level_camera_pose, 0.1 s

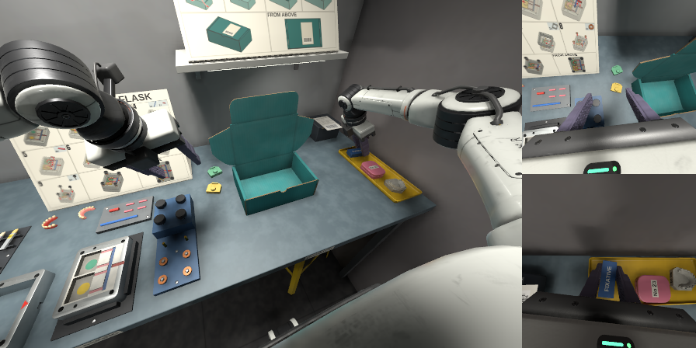R 417 426 585, 52 85 10, 19 0 -98, 33. L -201 279 318, 1 85 52, 92 -21 32, 80. Base. Head -22 44. Camera 1253, 0 69 72, 100 0 0
R604606396552585510519500402033 L450570329501585552592479532080 B500500500 E500500

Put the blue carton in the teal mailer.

R605600393552585510519500402030
